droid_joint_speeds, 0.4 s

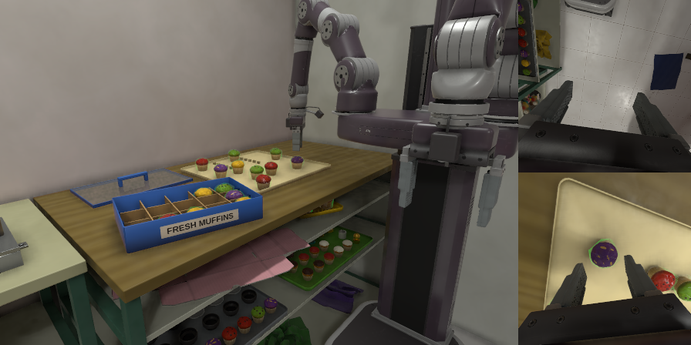R joints 110 32 17 121 0 11 -49, -45 -479 96, 0 1 -100, 87 48 0, 60. L joints -2 35 4 105 0 36 2, 466 175 173, 0 0 -100, 0 100 0, 94. Torso joints 741. Base. Camera 967 282 358, -69 -67 -28, -69 72 -2

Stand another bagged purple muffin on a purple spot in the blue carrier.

[0.01, 0.24, 0.10, -0.14, -0.02, -0.20, 0.02, 0.36, 0.00, 0.00, 0.00, 0.00, 0.00, 0.00, 0.00, 0.00, 0.000, 0.000, 0.000, 0.000]
